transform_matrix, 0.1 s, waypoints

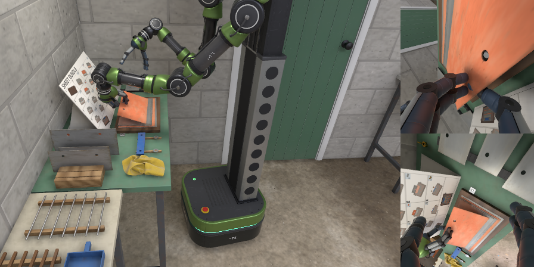R 468 -320 989, 31 24 -92, -86 -33 -38, 126, tips 0 -75 145, 12 74 146, -12 74 147. L 546 -107 877, -57 -49 -67, 72 10 -69, 0, tips 0 9 146, 12 -6 145, -12 -4 146. Base. Camera 536 1246 1583, -24 -80 -56, -97 25 5
right matrix: 0.398 -0.863 0.313 0.468 -0.912 -0.335 0.237 -0.320 -0.100 -0.380 -0.920 0.989; gripper: 0.126; thumb: 0.000 -0.075 0.145; index: 0.012 0.074 0.146; middle: -0.012 0.074 0.147
left matrix: -0.399 0.721 -0.566 0.546 0.868 0.099 -0.486 -0.107 -0.295 -0.686 -0.666 0.877; gripper: 0.000; thumb: 0.000 0.009 0.146; index: 0.012 -0.006 0.145; middle: -0.012 -0.004 0.146
base: 0.000 0.000 0.000

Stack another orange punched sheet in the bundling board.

right matrix: 0.397 -0.865 0.306 0.468 -0.912 -0.334 0.239 -0.319 -0.105 -0.374 -0.922 0.989; thumb: 0.000 -0.076 0.145; index: 0.012 0.074 0.147; middle: -0.012 0.075 0.146
left matrix: -0.417 0.686 -0.595 0.546 0.870 0.113 -0.480 -0.107 -0.262 -0.718 -0.644 0.870; thumb: 0.000 -0.023 0.125; index: 0.012 0.018 0.131; middle: -0.012 0.019 0.131
